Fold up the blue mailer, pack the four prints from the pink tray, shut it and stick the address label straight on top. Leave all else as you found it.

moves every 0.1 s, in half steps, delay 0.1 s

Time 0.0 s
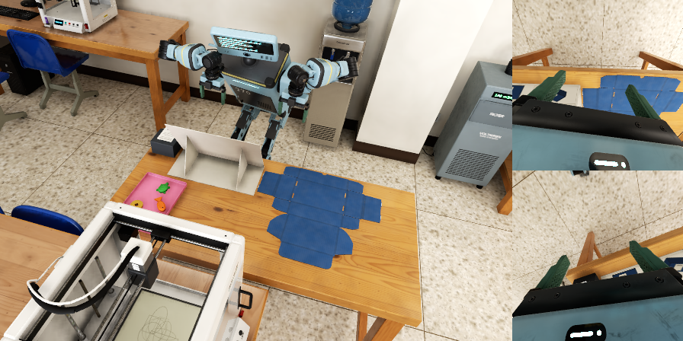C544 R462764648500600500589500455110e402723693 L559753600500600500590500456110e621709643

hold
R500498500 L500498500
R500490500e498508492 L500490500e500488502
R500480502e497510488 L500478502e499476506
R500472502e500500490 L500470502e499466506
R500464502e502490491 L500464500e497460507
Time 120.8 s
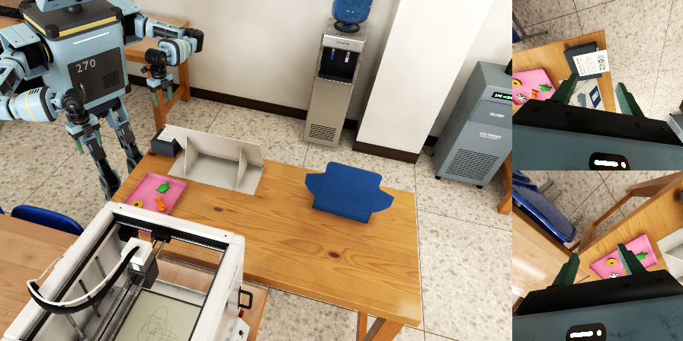C544 R349753534507600495566500575070e269704526 L407750616506600494566500575070e436706689

B501498502
B503494503
B506489506
B509484509
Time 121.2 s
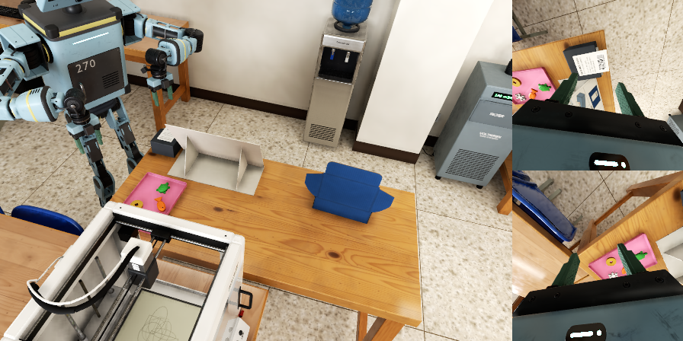C544 R350753533507600494565500576070e270704524 L407750616506600494565500576070e435706689

B512479512
B514475514
B517471516
B518468517
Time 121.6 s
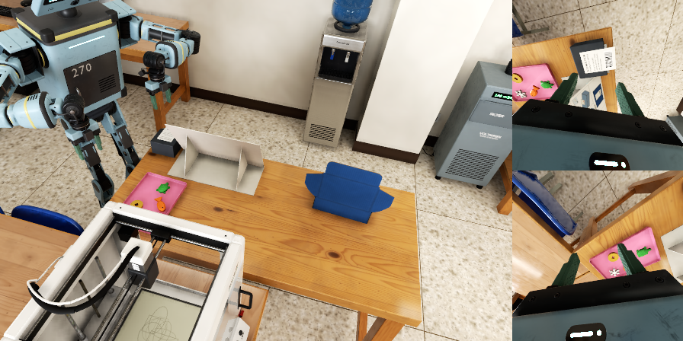C544 R353753522507600495562500579070e273704509 L406750607507600495562500579070e431706682

B519466519
B520464520
B521463521
B522464521
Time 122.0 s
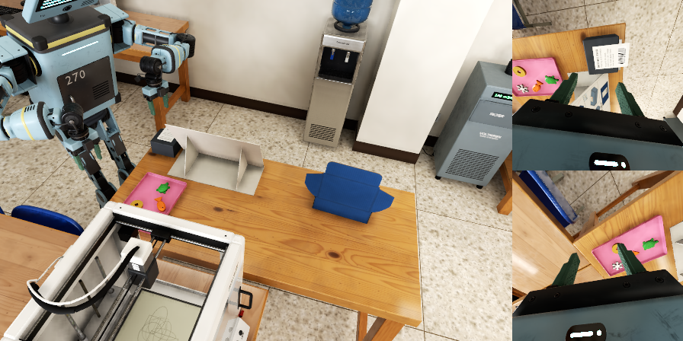C544 R356753509507600495558500582070e277704495 L406750597507600495558500582070e427706674

B521464520
B520465519
B519467519
B517470517
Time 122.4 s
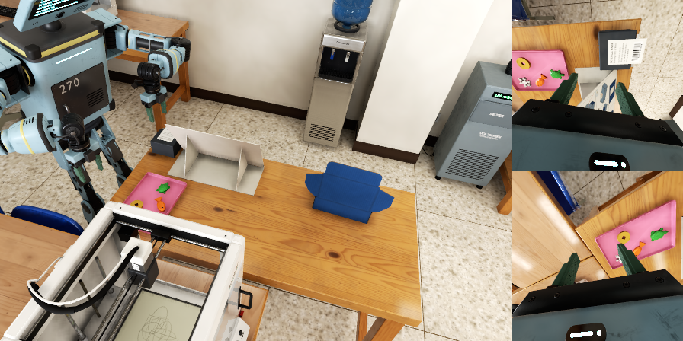C544 R362753494507600496553500585070e284704476 L406750585507600496553500585070e423706663

B515473515
B513477513
B511482511
B508486508
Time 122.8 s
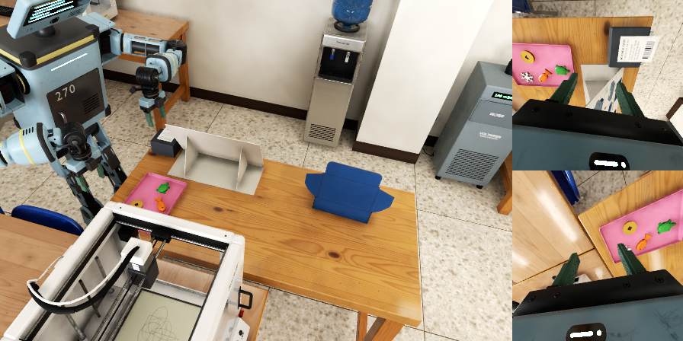C544 R367753484508600496549500587070e290704461 L407750576507600496549500587070e420706655

B505491505
hold
hold
hold
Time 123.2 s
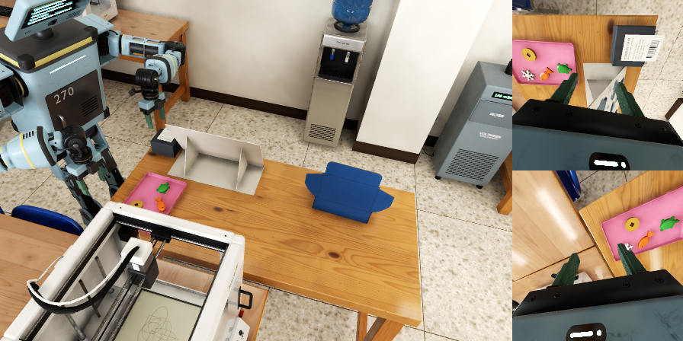C544 R368753481508600496548500588070e292704456 L407750574507600496548500588070e419706652

hold
hold
hold
hold
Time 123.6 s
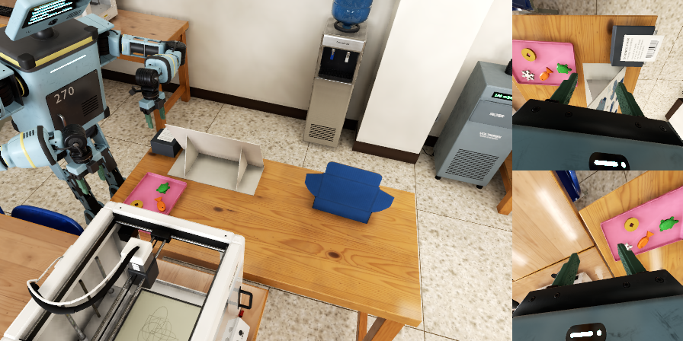C544 R368753481508600496548500588070e292704456 L407750574507600496548500588070e419706652

hold
R525512525499470503497
R548524551499440503496
R561530562499430503500
